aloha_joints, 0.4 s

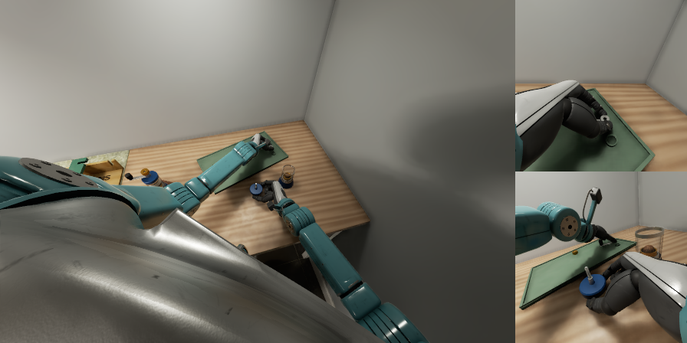R joints 24 -2 -62 68 18 -19 67, 388 205 15, -14 80 -58, 98 18 0, 21, tips 16 22 124, 16 70 126, 6 45 63. L joints 22 16 -14 70 -2 -29 88, 621 274 26, 58 -48 -65, -64 -77 0, 3, tips 16 -33 124, 16 -59 125, 7 -44 65. Torso joints 419. Base. Head 30 54. Camera 99 37 606, 51 30 -81, 51 -86 0
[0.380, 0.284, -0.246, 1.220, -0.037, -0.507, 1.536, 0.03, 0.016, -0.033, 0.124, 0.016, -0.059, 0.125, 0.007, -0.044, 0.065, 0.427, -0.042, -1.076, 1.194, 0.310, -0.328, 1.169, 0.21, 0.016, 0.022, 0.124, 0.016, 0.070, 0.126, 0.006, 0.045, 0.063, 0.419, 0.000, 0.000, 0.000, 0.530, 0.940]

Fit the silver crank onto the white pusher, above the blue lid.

[0.212, 0.414, -0.266, 1.599, 0.064, -0.671, 1.529, 0.00, 0.017, -0.047, 0.120, 0.018, -0.047, 0.121, 0.007, -0.045, 0.063, 0.427, -0.043, -1.076, 1.193, 0.310, -0.330, 1.170, 0.06, 0.017, 0.045, 0.118, 0.018, 0.047, 0.118, 0.006, 0.045, 0.063, 0.418, 0.000, 0.000, 0.000, 0.528, 0.940]
